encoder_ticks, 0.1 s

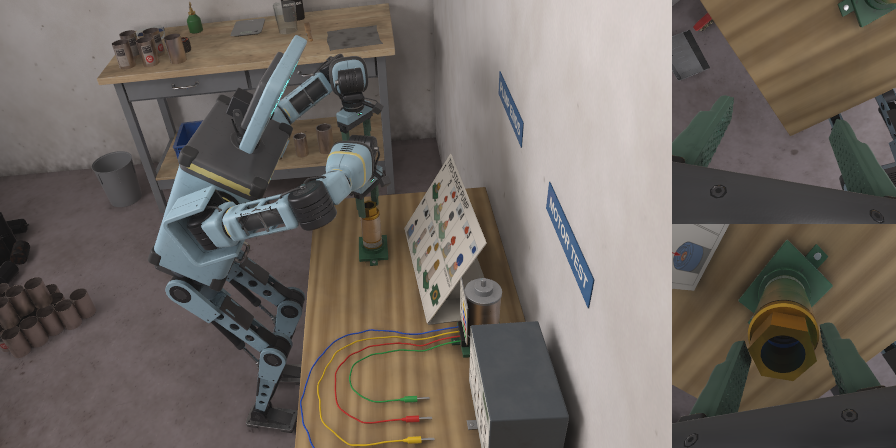R joints 141 14 -99 98 111 -83 107, 456 -3 165, 0 2 -100, -45 -90 -1, 59. L joints 143 45 -80 115 -64 106 -139, 405 195 273, 0 1 -100, -56 -83 -1, 81. Torso joints 369. Base. Camera 744 -1455 1256, -21 77 -61, 98 17 -12
3654,2208,919,3158,3305,1105,3267,59,3672,2563,1136,3360,1324,3258,469,81,369,0,0,2048

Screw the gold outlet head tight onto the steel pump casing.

3629,2210,947,3156,3287,1078,2959,59,3672,2564,1136,3360,1324,3258,469,81,369,0,0,2048
